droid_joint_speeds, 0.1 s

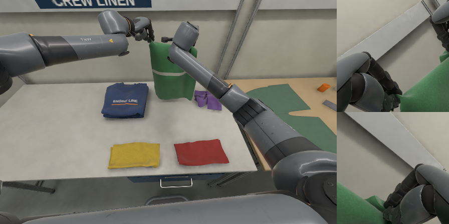R joints 56 27 -37 80 -6 -76 65, 783 -162 1243, 49 -18 -85, 79 -31 53, 0, tips 18 37 123, 24 52 125, 6 53 126, -13 48 121. L joints 95 49 -97 78 53 -11 58, 794 23 1268, 43 -30 -85, -71 47 -53, 0, tips 12 -40 123, 24 -51 125, 6 -56 127, -13 -48 121. Torso joints 788. Base. Head -5 52. Camera 126 -7 1536, 61 -5 -79, -9 -100 0

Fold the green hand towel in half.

[0.17, -0.17, -0.10, -0.51, -0.04, 0.30, 0.10, 1.00, 0.000, 0.000, 0.000, 0.000, 0.000, 0.000, 0.000, 0.000, 0.000, 0.000, 0.000, 0.000, -0.09, -0.21, -0.03, -0.42, 0.02, 0.09, -0.10, 1.00, 0.000, 0.000, 0.000, 0.000, 0.000, 0.000, 0.000, 0.000, 0.000, 0.000, 0.000, 0.000, 0.000, 0.000, 0.000, 0.00, 0.00, 0.00]
